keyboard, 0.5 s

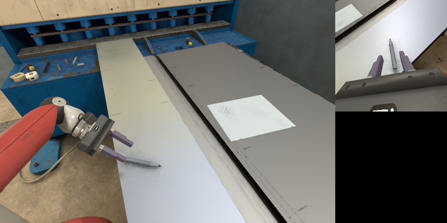R -139 448 324, 79 58 -19, -23 0 -97, 45. Camera 506, -1 67 74, 100 2 0

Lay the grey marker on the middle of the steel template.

> d10 f35 s2
